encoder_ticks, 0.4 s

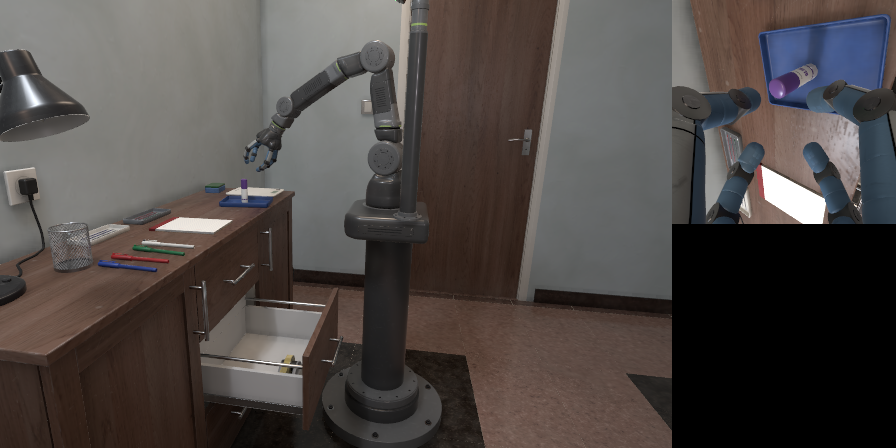R joints 12 2 2 120 9 25 -152, 529 -72 964, 55 -3 -84, -59 70 -41, 55, tips 0 -36 147, 35 0 147, 0 35 146, -36 0 146. Camera -62 1479 1164, 17 -95 -26, -98 -18 2
2179,2072,2067,3415,2150,2331,315,55,0,-36,147,35,0,147,0,35,146,-36,0,146

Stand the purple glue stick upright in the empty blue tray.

2182,2007,2063,3440,2149,2375,314,55,0,-36,147,35,0,147,0,35,147,-36,0,146
